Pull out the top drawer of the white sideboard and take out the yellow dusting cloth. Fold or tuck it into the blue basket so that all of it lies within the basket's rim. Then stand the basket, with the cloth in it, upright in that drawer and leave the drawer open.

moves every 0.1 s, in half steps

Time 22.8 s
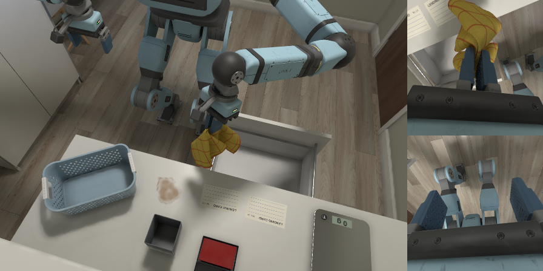C559 R418648418500600500404500526094e329616462 L509654347486596474433510573007e603635406

L399476477496512499500e413492449
L397480478497512499500e408492453
L397484476497512499500e408490459
L397486476496514499500
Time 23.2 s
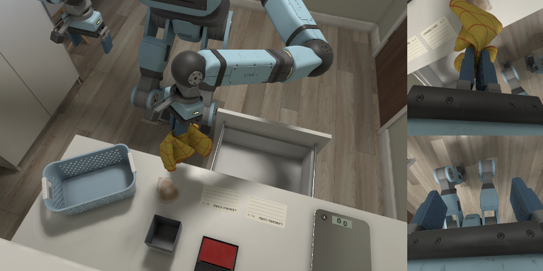C559 R418648418500600500404500526094e329616462 L486650342485595474440512579007e583633395

L397490476496514499500
L397492476496512499500
L395496476496512499500
L395498476496512499500
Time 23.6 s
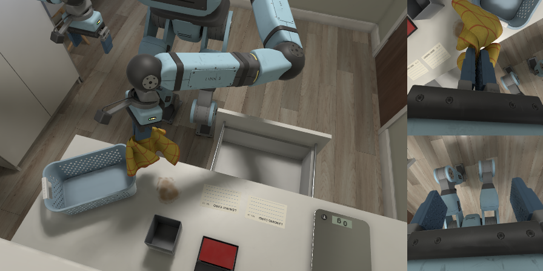C559 R418648418500600500404500526094e329616462 L463648336483595473449515585005e561631390

L395504476497512499495e402482491
L397506476496512499500
L397506476496514501500
L397508478496514501500
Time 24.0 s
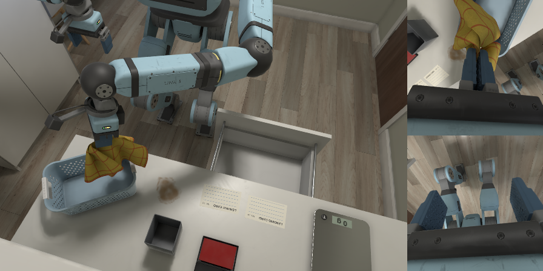C559 R418648418500600500404500526094e329616462 L440649331481594473458517589003e538628388

L406508479496510499500
L418508481496508499500
L440508486498508501500
L465504491
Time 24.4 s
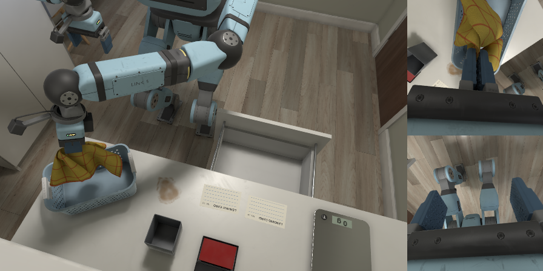C559 R418648418500600500404500526094e329616462 L423651328480594473463518591003e518625392

L487502494498502501500
hold
hold
L500500500
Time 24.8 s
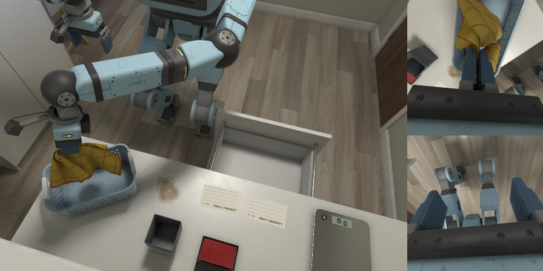C559 R418648418500600500404500526094e329616462 L423651327480594472464519591003e515625393

hold
hold
hold
hold
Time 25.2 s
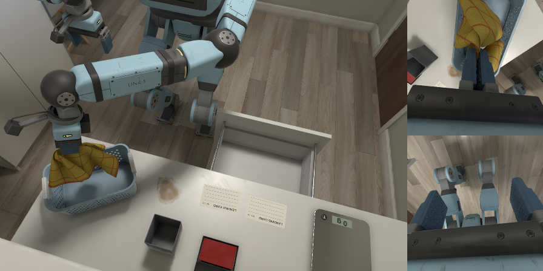C559 R418648418500600500404500526094e329616462 L422651327480594472464519591003e515624393

hold
hold
hold
hold
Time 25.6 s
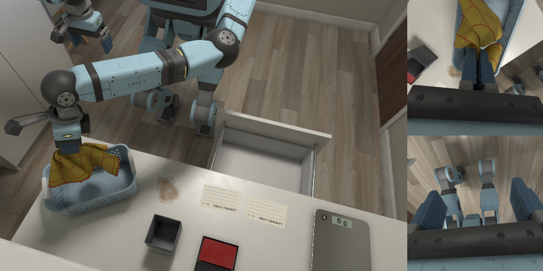C559 R418648418500600500404500526094e329616462 L422651327480594472464519591003e515624393

hold
hold
hold
hold
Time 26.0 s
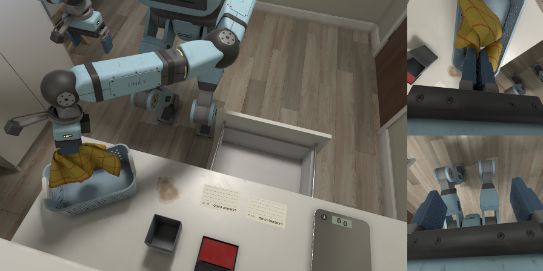C559 R418648418500600500404500526094e329616462 L422651327480594472464519591003e515624393

hold
hold
hold
hold
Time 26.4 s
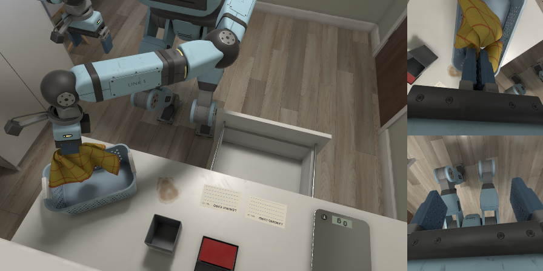C559 R418648418500600500404500526094e329616462 L422651327480594472464519591003e515624393

hold
hold
hold
hold
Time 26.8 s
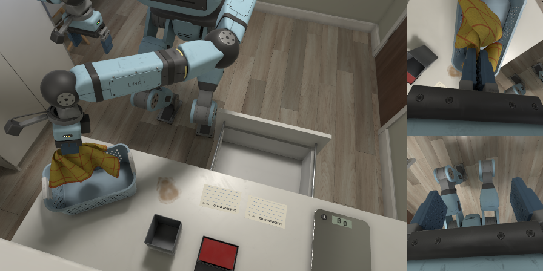C559 R418648418500600500404500526094e329616462 L422651327480594472464519591003e515624393

hold
hold
hold
hold
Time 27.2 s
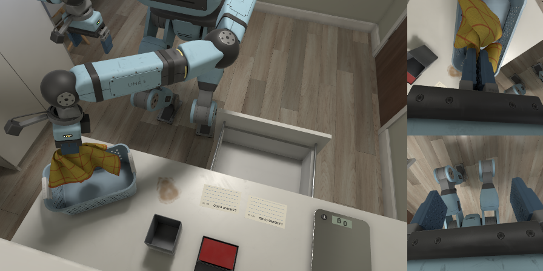C559 R418648418500600500404500526094e329616462 L422651327480594472464519591003e515624393

hold
hold
hold
hold
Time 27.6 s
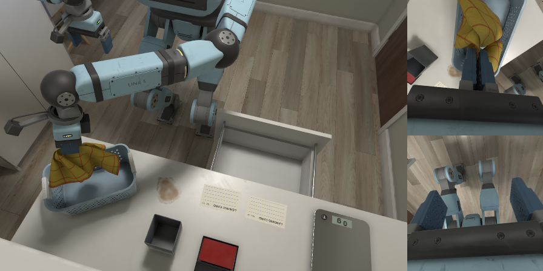C559 R418648418500600500404500526094e329616462 L422651327480594472464519591003e515624393

hold
hold
hold
hold
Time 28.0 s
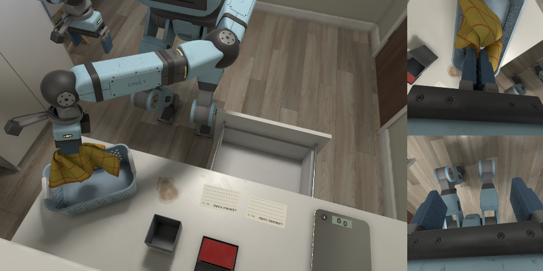C559 R418648418500600500404500526094e329616462 L422651327480594472464519591003e515624393

hold
hold
hold
hold
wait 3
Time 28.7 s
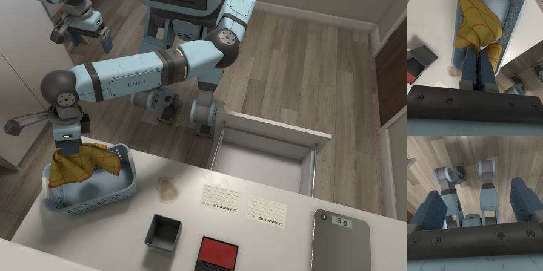C559 R418648418500600500404500526094e329616462 L422651327480594472464519591003e515624393

hold
hold
hold
hold
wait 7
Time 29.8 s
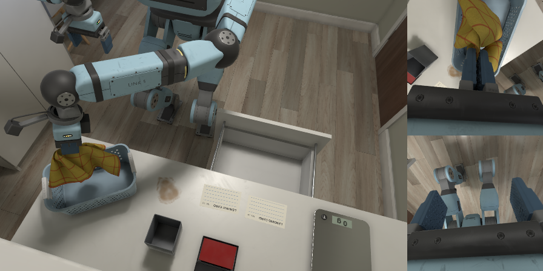C559 R418648418500600500404500526094e329616462 L422651327480594472464519591003e515624393

hold
hold
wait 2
L500528500503500497500
L500558500507500496500
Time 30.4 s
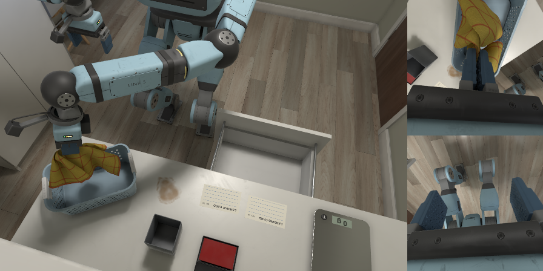C559 R418648418500600500404500526094e329616462 L423652327480594472464519591003e515625393

L500578500509500495500e483526506
L502586499510500492500e480526511
L502586499508500493500e479532513
L498584501e483536512
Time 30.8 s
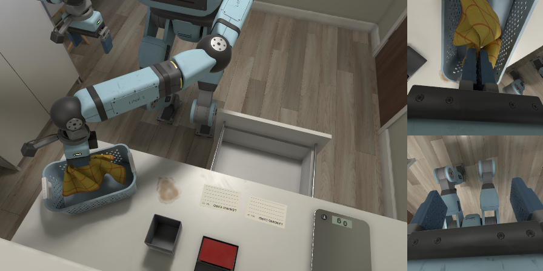C559 R418648418500600500404500526094e329616462 L423672327485597480465514592003e510632395

L500580500e492536509
L502576499
L502570499
L500562500
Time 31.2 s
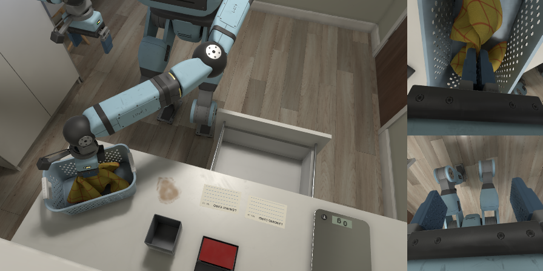C559 R418648418500600500404500526094e329616462 L423689327485597480465514592003e509640398

L499550498
L501538497
L500520500
hold
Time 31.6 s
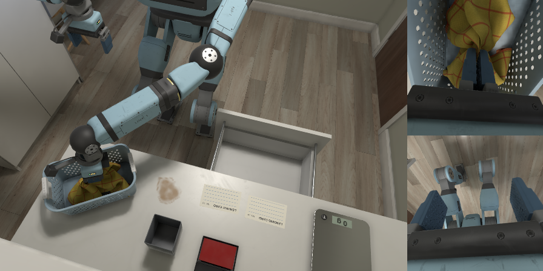C559 R418648418500600500404500526094e329616462 L423697327485597480465514592003e507643399

L500500500
hold
L500500500502500499537
hold
L500500500500502500500
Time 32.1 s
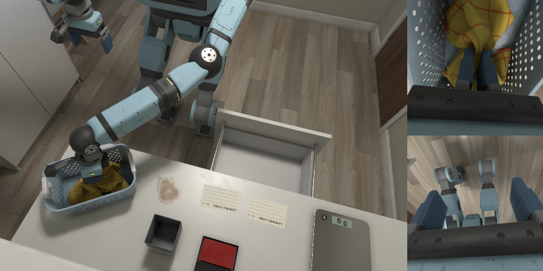C559 R418648418500600500404500526094e329616462 L423697327486597481465513593020e506643400

L500500500
L500496500
L500472500501500496500
L499444504503500490500
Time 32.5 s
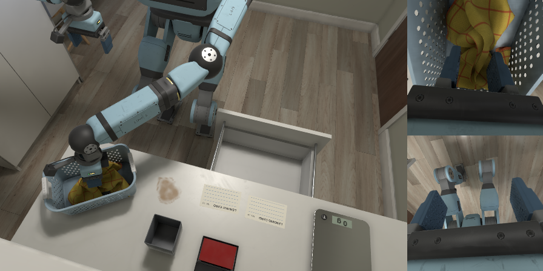C559 R418648418500600500404500526094e329616462 L423695327487597481466514593040e506642399

L491428524506498485500
L482428546506498481500
L470456567504498482500e482472502
L465486577505498484500
